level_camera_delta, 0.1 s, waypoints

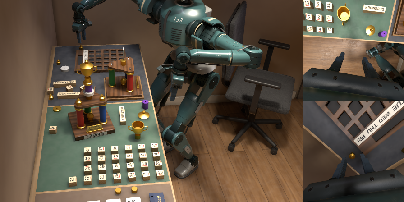R -395 1123 2107, 3 100 0, -39 1 -92, 42. L 135 996 1376, -14 99 0, 2 1 100, 54. Base. Camera 1202, 2 60 80, 100 -4 0

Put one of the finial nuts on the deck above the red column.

R490514514501498503500 L500500500500499502500 B500500500
